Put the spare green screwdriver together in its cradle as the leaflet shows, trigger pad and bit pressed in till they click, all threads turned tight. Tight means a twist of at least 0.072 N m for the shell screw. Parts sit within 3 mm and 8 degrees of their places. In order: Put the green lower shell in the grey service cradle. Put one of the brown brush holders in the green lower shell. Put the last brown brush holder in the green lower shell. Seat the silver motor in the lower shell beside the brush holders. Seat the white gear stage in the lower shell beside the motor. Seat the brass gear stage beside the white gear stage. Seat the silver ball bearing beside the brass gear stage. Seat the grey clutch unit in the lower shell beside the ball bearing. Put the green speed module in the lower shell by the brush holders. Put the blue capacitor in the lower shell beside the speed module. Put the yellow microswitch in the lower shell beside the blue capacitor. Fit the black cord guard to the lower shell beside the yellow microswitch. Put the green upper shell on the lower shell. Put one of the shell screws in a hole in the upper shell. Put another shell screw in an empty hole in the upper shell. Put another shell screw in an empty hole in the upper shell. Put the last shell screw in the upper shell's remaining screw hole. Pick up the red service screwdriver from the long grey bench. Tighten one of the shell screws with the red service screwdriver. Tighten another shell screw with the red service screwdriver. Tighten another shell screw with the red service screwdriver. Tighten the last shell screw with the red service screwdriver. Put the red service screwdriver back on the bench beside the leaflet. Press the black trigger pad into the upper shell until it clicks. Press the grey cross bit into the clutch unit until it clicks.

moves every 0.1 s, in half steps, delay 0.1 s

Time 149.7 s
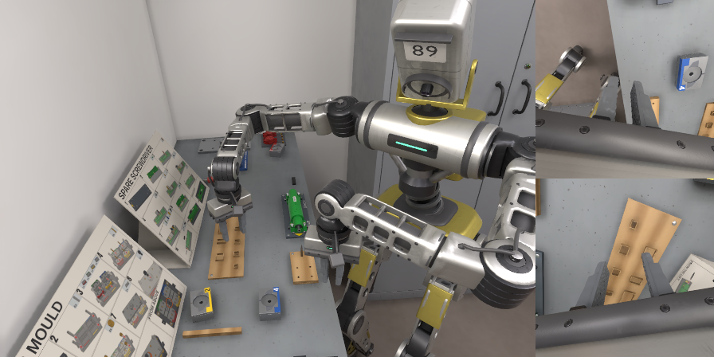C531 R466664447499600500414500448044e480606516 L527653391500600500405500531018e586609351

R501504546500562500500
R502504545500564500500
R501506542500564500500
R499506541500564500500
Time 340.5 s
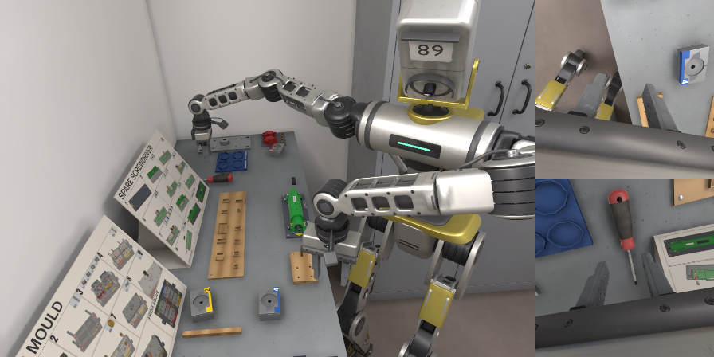C531 R431660559500600501504501400044e499588542 L526653392500600500408500539050e585573358

R500500500
hold
R504500500500502500484 L503500497
R520500500500500500500 L515500487
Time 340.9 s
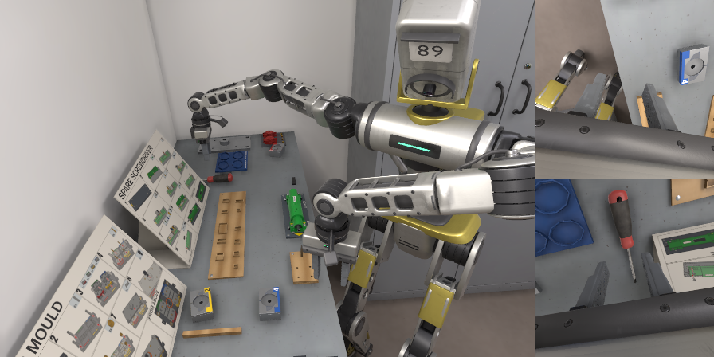C531 R431659558500600500504500400042e500588542 L526653391500600500408500539050e585573358

R540500498500498500500 L531500470
R564500484500490500500 L550500450
R578500467499478502500 L566500435
R578500442500464500500 L576500426
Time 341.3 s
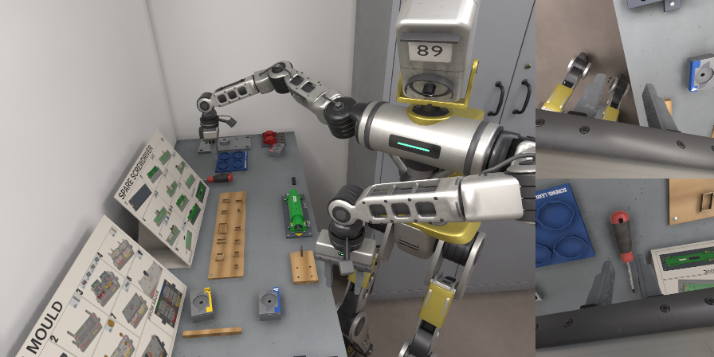C531 R441659556500600501509501400028e508583547 L534653384500600500408500539050e591572353

R567500422498454499500 L579500425e591492461
R550502406498446499500 L577500424e592494468
R537502401498442499500 L577500424e594500474
R528502396501440498500 L577500424e597506479
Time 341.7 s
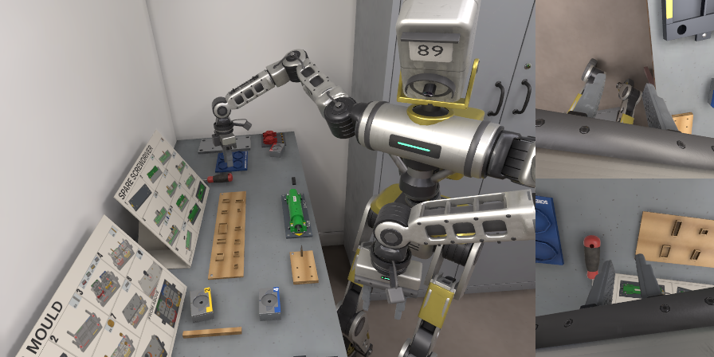C531 R454659539499600500543501410028e519576551 L550653367500600500408500539050e611571344

R523500397501440498500 L577500424e596510485
R520500395498440499500 L577500424e595512492
R518500394498440499500 L577500424e593514497
R520502395498438499500 L576500426
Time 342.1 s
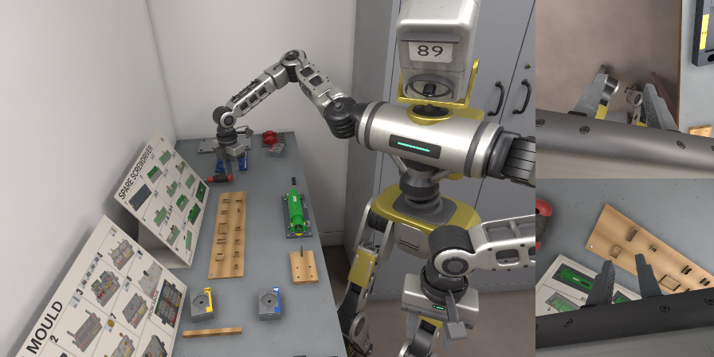C531 R459659517499600500578501437028e518575550 L567653351500600500408500539050e632573341

R520502395500438500500 L572500431e585534505
R519502397500440500500 L557500444
R519502397501440498500 L540500459
R517502396499440497500 L520500478
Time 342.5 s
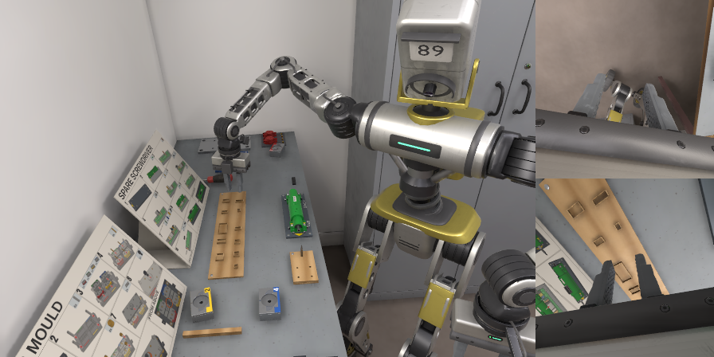C531 R463659494499600501598501478028e509579547 L581653338500600500408500539050e649579342

R518502394498440499500
R520500395500440500500 L500500500
R519500397500440500500
R519502397498440499500
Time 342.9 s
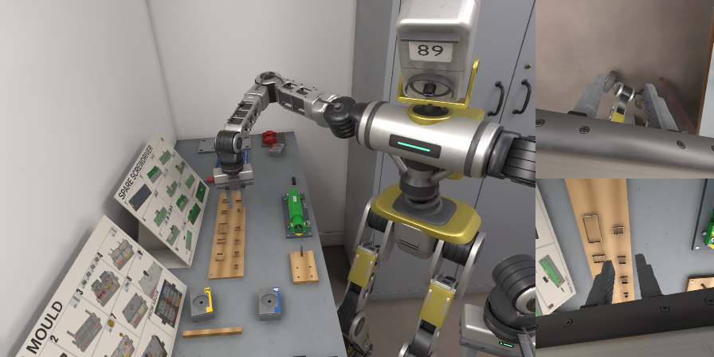C531 R467659472500600501597500523028e496588539 L582653336500600500408500539050e652580342

R517502396498440499500
R518502394500440500500
R520500395500440500500
R519500401500442500500
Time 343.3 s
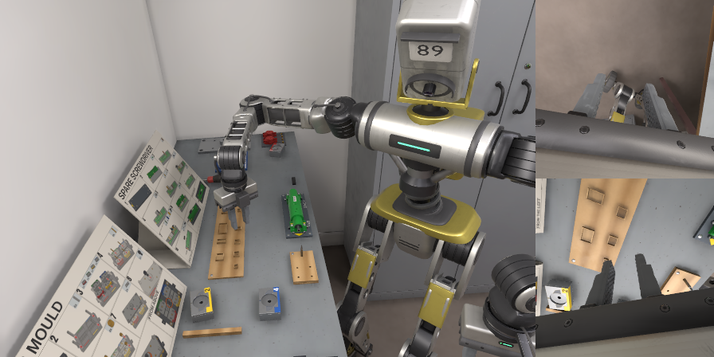C531 R471660449500600500577500563028e483601523 L582653336500600500408500539050e652580342

R516500409499448502500e470532415
R512502429499460502500e480524430
R509500449498472499500e489514451
R506502476498484499500
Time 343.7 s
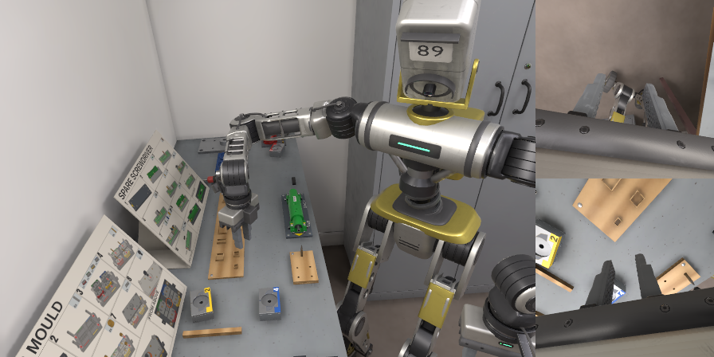C531 R474660432499600500551500586028e476610505 L582653336500600500408500539050e652580342

R501500492
R500500500500500500500
hold
hold
B500500495
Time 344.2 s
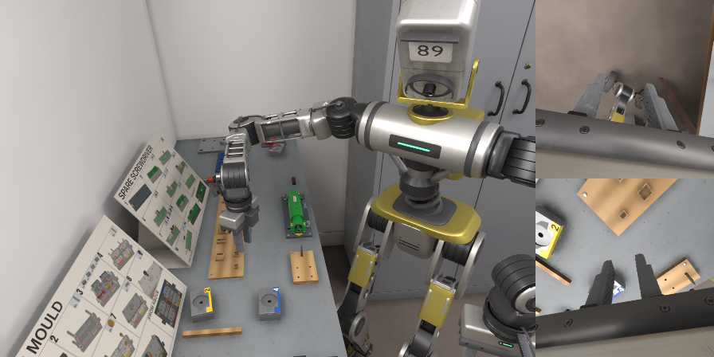C531 R475660430500600500547500588028e476611502 L582653336500600500408500539050e652580342

B500500485
B500500474
R499500502 B500500465
L497500501 B500500456
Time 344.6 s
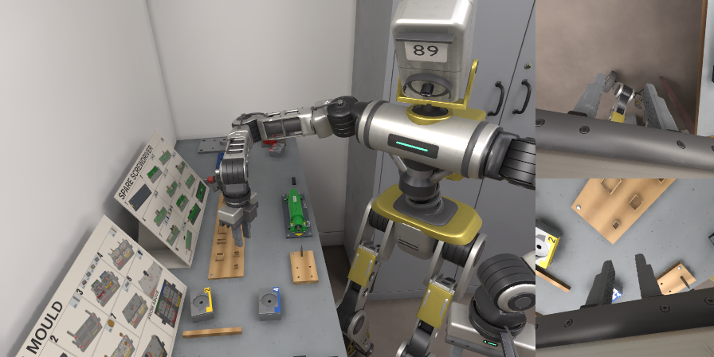C531 R473660437500600500552500586028e478611507 L576653337500600500410500544050e647580340

B500500446
B500500438
R499500502 B500500432
R501500503 B500500428
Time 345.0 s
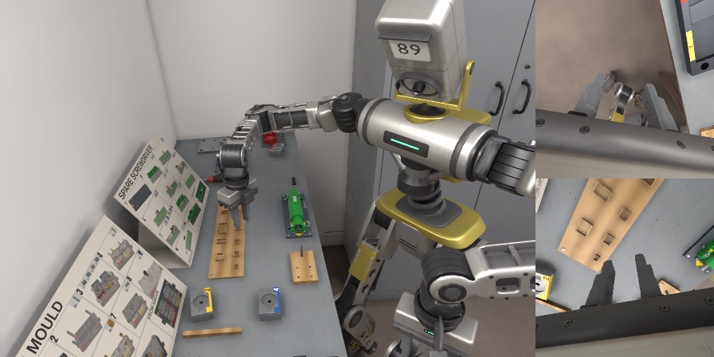C531 R471660458500600500565500576028e487611525 L556653342500600500419500558050e628580334

B500500424
B500500421
B500500419
L499500502 B500500419
